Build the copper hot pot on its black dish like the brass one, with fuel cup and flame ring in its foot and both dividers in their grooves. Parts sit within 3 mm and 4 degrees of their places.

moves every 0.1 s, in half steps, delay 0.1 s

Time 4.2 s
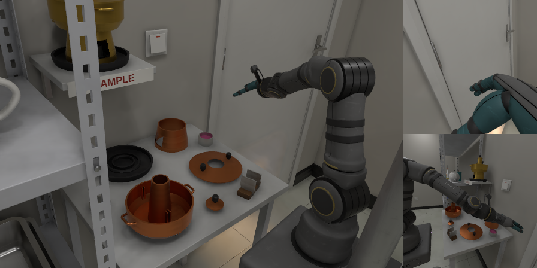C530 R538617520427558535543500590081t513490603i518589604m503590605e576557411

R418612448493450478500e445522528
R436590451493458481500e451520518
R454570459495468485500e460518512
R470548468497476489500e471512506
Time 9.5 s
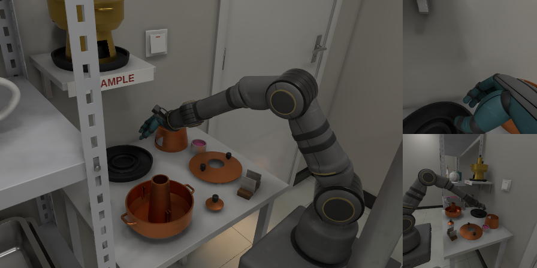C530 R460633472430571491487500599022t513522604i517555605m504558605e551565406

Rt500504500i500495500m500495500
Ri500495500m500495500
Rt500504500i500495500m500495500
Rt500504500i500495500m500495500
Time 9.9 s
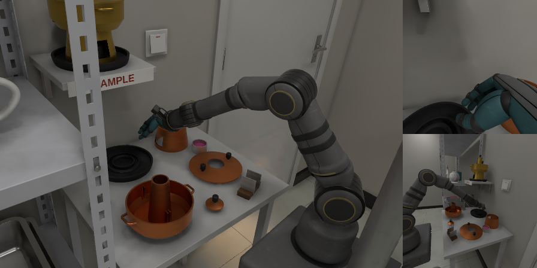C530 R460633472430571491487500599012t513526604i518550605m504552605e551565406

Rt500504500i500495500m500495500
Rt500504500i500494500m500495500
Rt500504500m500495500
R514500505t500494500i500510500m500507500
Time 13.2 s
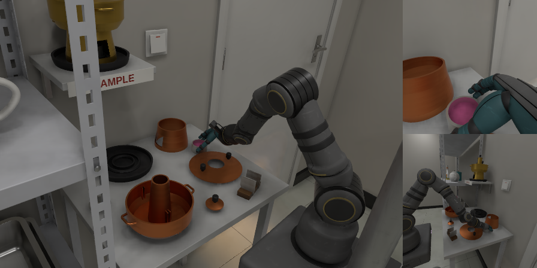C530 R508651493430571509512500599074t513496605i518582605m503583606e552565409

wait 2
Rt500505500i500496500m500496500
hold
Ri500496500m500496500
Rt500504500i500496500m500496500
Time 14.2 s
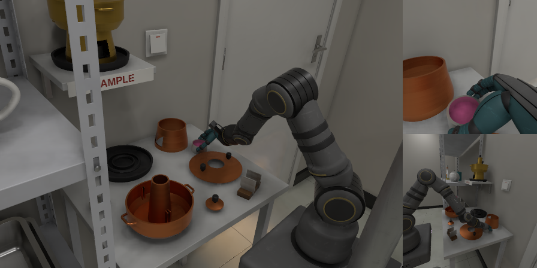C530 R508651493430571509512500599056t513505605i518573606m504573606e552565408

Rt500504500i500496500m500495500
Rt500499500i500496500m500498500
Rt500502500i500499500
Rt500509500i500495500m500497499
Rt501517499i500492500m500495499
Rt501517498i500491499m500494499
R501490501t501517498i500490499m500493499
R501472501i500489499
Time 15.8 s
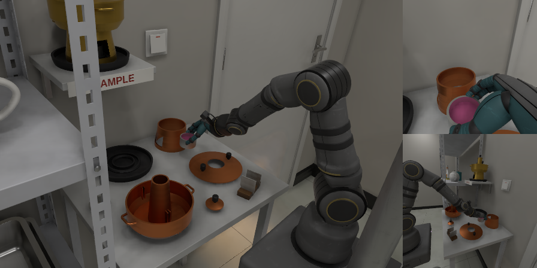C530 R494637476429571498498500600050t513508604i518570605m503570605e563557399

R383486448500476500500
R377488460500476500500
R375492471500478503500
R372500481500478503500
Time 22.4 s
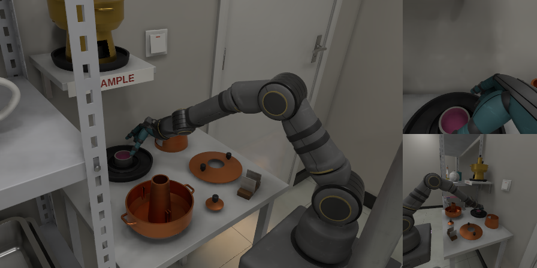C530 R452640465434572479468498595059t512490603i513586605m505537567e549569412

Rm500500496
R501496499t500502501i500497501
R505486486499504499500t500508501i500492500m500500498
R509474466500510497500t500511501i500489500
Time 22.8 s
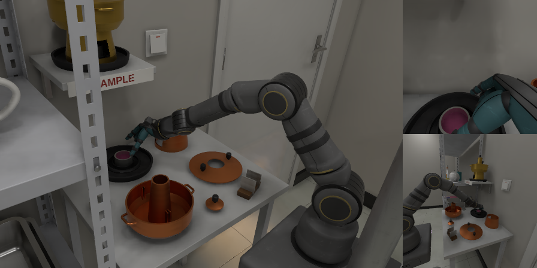C530 R452639465434572480468498595055t512492604i513581606m505537563e549568411

R512464438500518494500t500511500i500491499
R511462416501524493500t500509500i500497500
R506464398501530493500t500507499i500497500
R501470385501534493500t501500500i500495500e510488388
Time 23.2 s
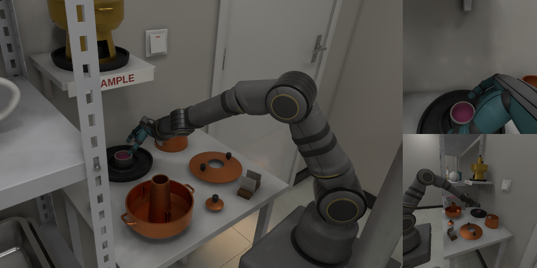C530 R454634452435575488480499598038t513504605i513573606m505536562e550564396

R496478378500536492500t500504500i500489499m500500498e510496405
R492488377500538492500t500502500i500499500m500501500e505504426
R486502378498538490500t500505500i500498500m501500500
R479512379498538490500t500501500i500505500m500500501
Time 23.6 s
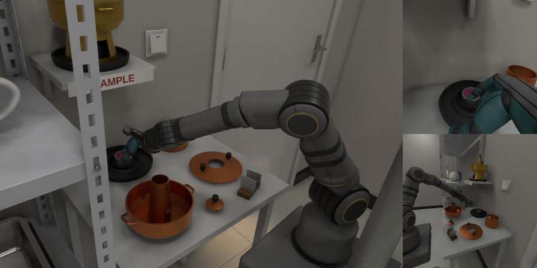C530 R453631432437578501502500600032t513508605i513567605m505537562e551564381

R476524389500534492500
R475536405498530493500
R475546435498524496500
R478546462498518496500
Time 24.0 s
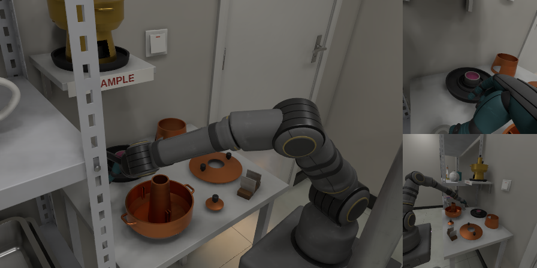C530 R449637415442580512520500598033t513508605i513570605m505537562e545571373

R485534484
R491518495499504499500
hold
hold
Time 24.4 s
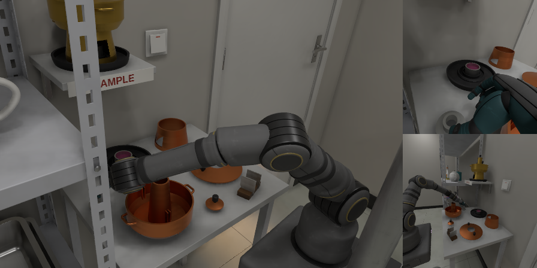C530 R447641413443581514525500597033t513508605i513571605m505537562e541575372

R501498501
R500500503
R496514504
R489530506
R483544507
R481550507
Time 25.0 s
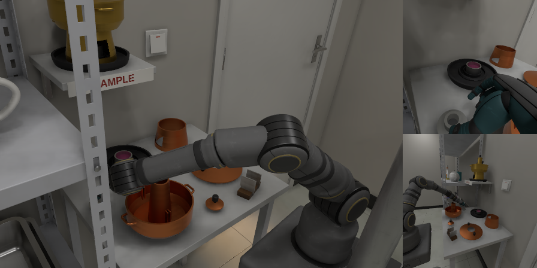C530 R445644413443581514524500597033t513508605i513571605m505537562e539577372

R481546507
R486538506
R492522503
R497510503
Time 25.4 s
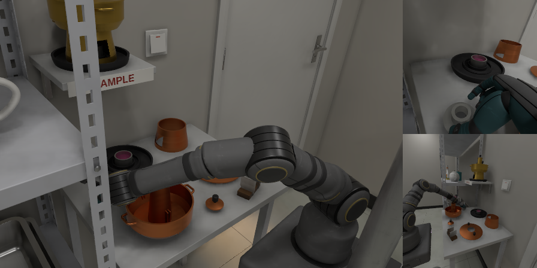C530 R442652414443581514525500597033t513508605i513571605m505537562e535582372

hold
hold
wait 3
R501496501
hold
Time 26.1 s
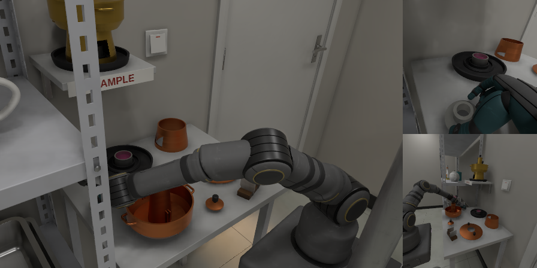C530 R442653414443581514525500597033t513508605i513571605m505537562e535583372

hold
hold
R499498501t500502499i500496500
Rt500504499i500494500
Rt500505500
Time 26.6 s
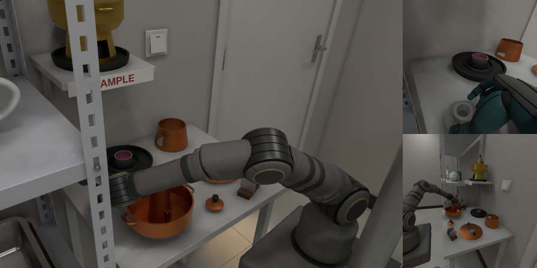C530 R442652414443581514524500597030t513510604i513567605m505537562e535582372

Rt500505500i500495500
Rt500505500i500495500
hold
Rt500504500i500496500
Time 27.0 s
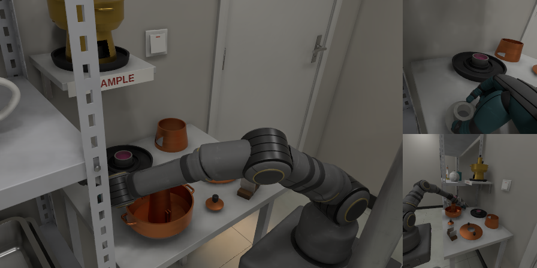C530 R442652414443581514524500597021t513515604i513561605m505537562e535582372

Ri500496500
Rt500503500i500496500
Rt500504500i500496500
Rt500501500i500498500
Rt500505499i500495499m500500499
Rt500509498i501491497m500500497
Rt500510498i501490497
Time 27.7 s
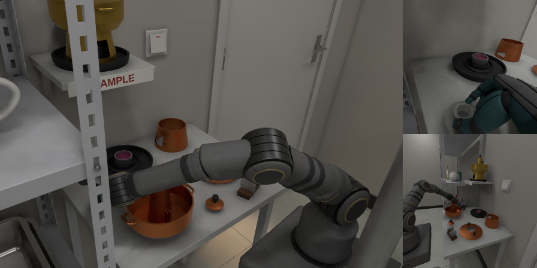C530 R442652414443581514524500597017t513518604i513558605m505537561e535582372

R501496501t500511498i501489498m500500497
R503480503i501490498m500500497
R502462507t501511498
R504444525501498501500m500500497
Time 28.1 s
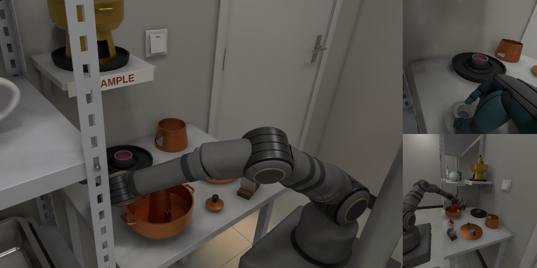C530 R442650414443581514524500597016t513519604i513557605m505537557e536581372

R507436549
R510434579500498500500
R513440603500498500500m500500498
R513452617500496500500
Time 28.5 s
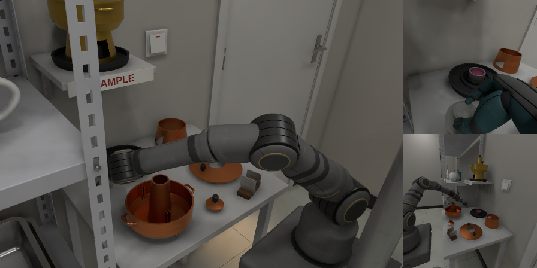C530 R443639425443581514523500597016t513519604i513557605m505537555e538576377

R515464624
R515476627500496500500m500501499
R517486628
R516500620500496500500
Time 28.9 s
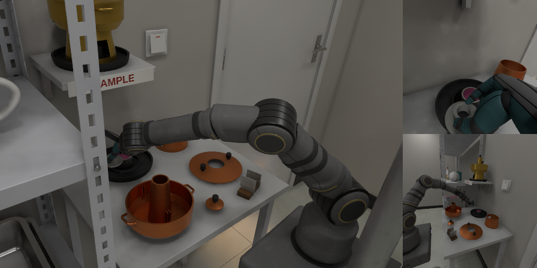C530 R446634447443581512521500598016t513519604i513557605m505537553e538573387

R514512607
R510526582
R506530556
R504524531
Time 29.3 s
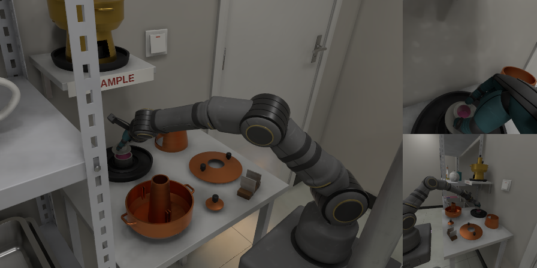C530 R447638462443581512520500598016t513519604i513557605m505538553e536576394

hold
hold
hold
hold
R501514501499498501500
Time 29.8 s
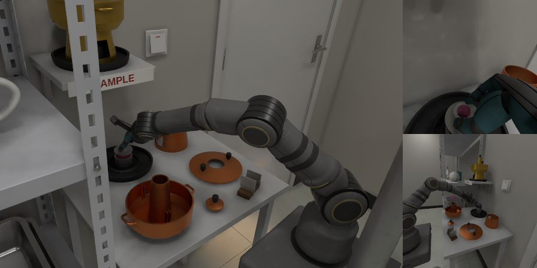C530 R448639464442581512520500598016t513519604i513557605m505538553e536576395

R501526501496498502500
R501530501496500502500
R500524503
R501514501499500501500
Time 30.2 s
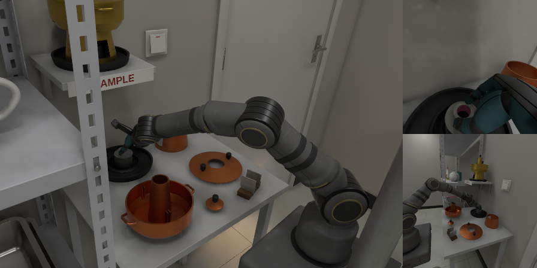C530 R448644464442581510519502598016t513519604i513557605m505538553e535578395

R501506501
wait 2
Rt500505499i501495499
Rt499500500i500500501
Rt500499500i500501500
Rt500498500i500501500
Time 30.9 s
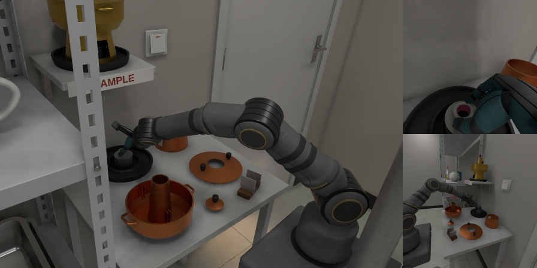C530 R448644464441580510519502598018t513518604i513559606m505538553e534578395

Rt500498500i500502499
Rt500497500i500503500
Rt500493500i500509500m500499503
Rt500494500m500500505
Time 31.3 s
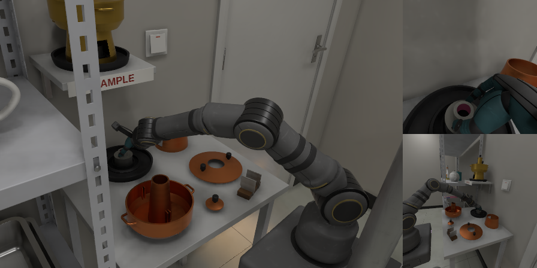C530 R448645464441580510519502598024t513514604i513563605m505537554e534578395

Rt500496500m500500505
Rm500500505
Rm500499504
hold
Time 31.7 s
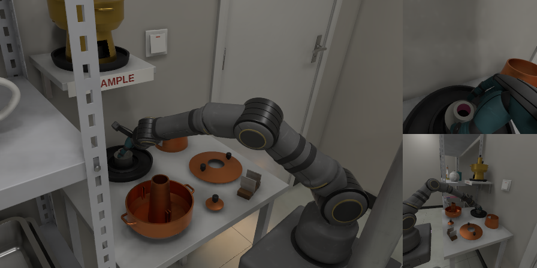C530 R448645464441580510519502598030t513510604i513568605m505537560e534578395

R504490501m500500502
R511472499
R520454499
R527440497
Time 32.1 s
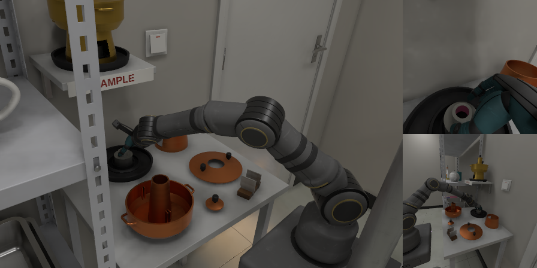C530 R449641463441580510519502598030t513510604i513568605m505537562e536576395

R524446497
hold
hold
hold
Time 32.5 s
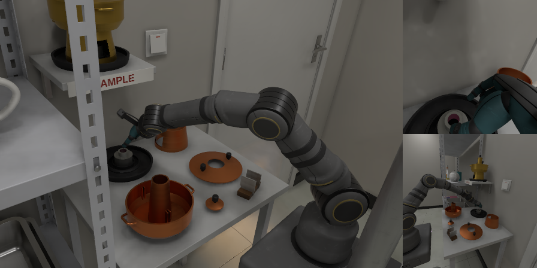C530 R452634463441580510519502598030t513510604i513568605m505537562e540571394

R501498501
hold
Ri500501500m500500501
Rt500495501i501506501m500501510
Rt500488501i503512501m499508527
Rt500483499i504517499m498532539
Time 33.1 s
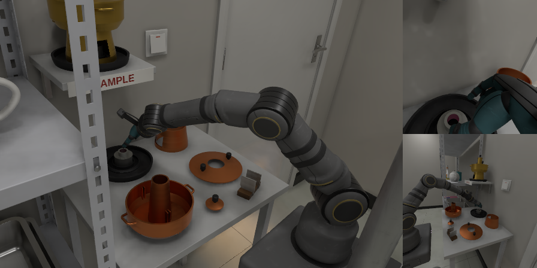C530 R452634463441580510519502598039t513504605i514575606m505537574e540571394

Rt500485498i504513498m499550531
Ri502509498m500544515
Ri501504499m500522502
Rm500509500
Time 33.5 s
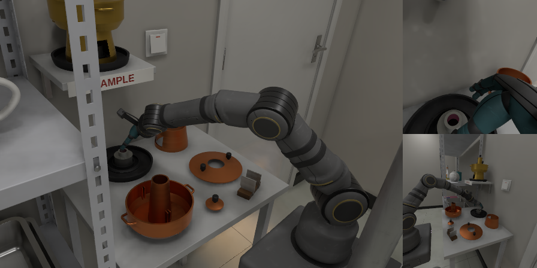C530 R452634463441580510519502598081t513490603i517589604m504586606e540571394

Rm500504500
R510492507499506501500t500505501i500495501m500494500
R530482514496516502500t500510501i500489501m500489499
R551472521493526505500t500514501i500488501m500489500
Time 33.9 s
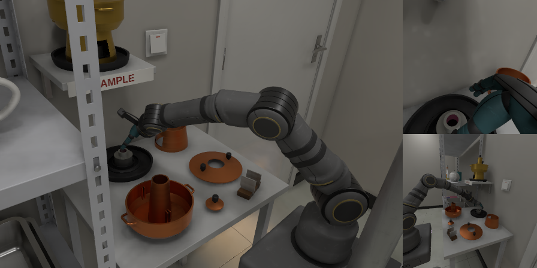C530 R454633464441580511523503597076t513494604i517583605m504582605e541571394

R562470526492534506500t500512500i500488500m500489500
R568472529490540508500t500511500i500489500m500488500
R568476532490544508500t500512500i500489500m500488500
R568480535490546508500t500513500i500489500m500488500
